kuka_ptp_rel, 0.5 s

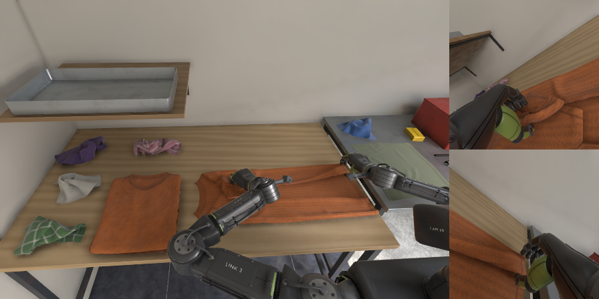R joints 77 43 -79 110 23 -70 73, 600 -150 36, 43 0 -90, 90 0 43, 40, tips 15 20 124, 21 74 125, 4 74 125, -13 75 122, -27 77 110. L joints 82 67 -79 125 35 -85 80, 506 315 47, 28 12 -95, -88 -36 -31, 39, tips 15 -20 124, 21 -74 125, 4 -74 126, -12 -75 122, -28 -77 109. Torso joints 237. Base. Camera -123 436 777, 76 -5 -65, -6 -100 1

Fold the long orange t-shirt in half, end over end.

R: PTP_REL {A1 1.06, A2 -0.30, A3 0.68, A4 -1.14, A5 4.81, A6 -0.72, A7 -2.12}
R: GRIP(44.9)
R: SET_thumb({thumb_x -0.1, thumb_y -1.1, thumb_z 0.0})
L: PTP_REL {A1 0.58, A2 -0.13, A3 0.78, A4 -1.33, A5 3.49, A6 0.20, A7 -1.73}
L: GRIP(44.2)
